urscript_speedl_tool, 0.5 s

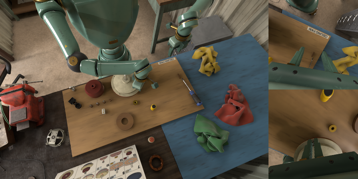R 36 714 310, 0 100 -1, -43 -1 -90, 8. L 234 629 491, 0 100 1, 87 0 49, 54. Base. Camera 801, 0 93 38, 100 0 0

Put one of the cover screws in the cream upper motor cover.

speedl(in_tool([0.001, -0.001, 0.018, 0.00, 0.00, 0.00]), a=5) # right
rq_move(255) # right
speedl(in_tool([0.000, 0.000, 0.000, 0.00, 0.00, 0.00]), a=5) # left
rq_move(130) # left
set_base([0.000, 0.000, 0.000])
